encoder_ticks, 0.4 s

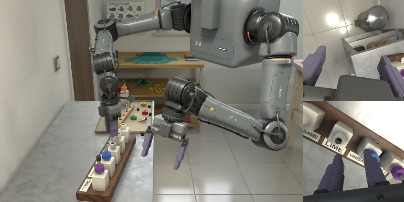R joints 79 37 -100 101 -74 -12 155, 448 -179 1056, 1 1 -100, 4 100 1, 36. L joints 13 18 -24 118 41 -110 19, 490 220 1142, 33 1 -94, 50 -85 17, 94. Torso joints 637. Camera 966 874 1640, -52 -77 -36, -82 57 -1
2948,2469,905,3196,1202,1913,3812,36,2199,2249,1774,3392,2514,797,2265,94,637

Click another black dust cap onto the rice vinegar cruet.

2917,2625,874,3365,1229,1846,3664,35,2199,2249,1774,3392,2513,797,2266,94,637
